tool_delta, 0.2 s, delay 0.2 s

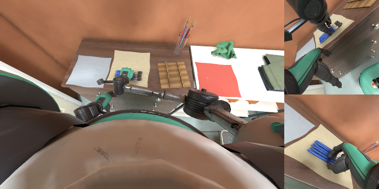R -105 542 342, 2 98 22, 10 -22 97, 18, tips 15 31 124, 24 63 125, 7 64 125, -10 40 66, -21 39 60. L -186 552 162, 0 100 0, -15 0 -99, 96, tips 15 12 123, 23 -105 124, 6 -106 125, -11 -40 81, -22 -40 84. Base. Head 9 66. Camera 719, 0 92 38, 100 0 0

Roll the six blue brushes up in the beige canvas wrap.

R500500498500500500505t500496500i500504500m500504500r500500500l500500500 L499500498t500496501i500507501m500504500r501500485l501501476 E499500
